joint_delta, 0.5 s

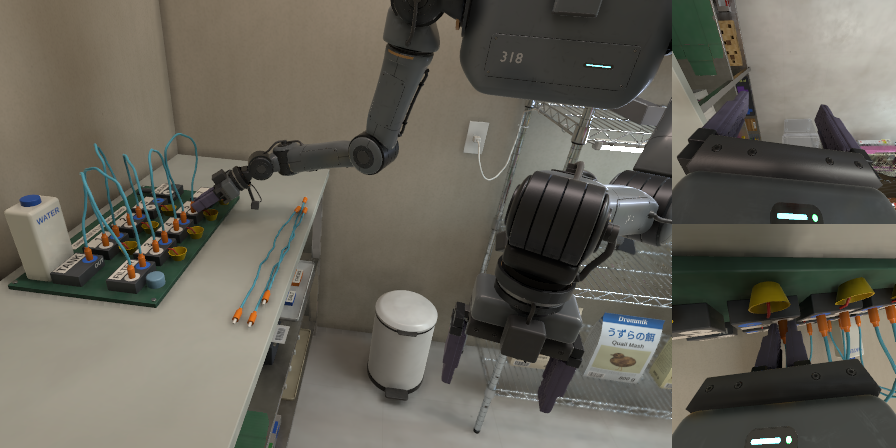R joints -9 7 106 68 -47 -19 -5, 33 -791 62, 46 -71 -53, 84 53 1, 12. L joints 32 -14 -32 74 20 -109 15, 535 -34 225, 0 0 -100, 0 100 0, 94. Torso joints 617. Base. Camera 905 -124 590, -84 -25 -48, -32 95 6

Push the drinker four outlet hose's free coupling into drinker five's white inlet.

R498506498496502501502515 L501500500501500498500500 B500500500
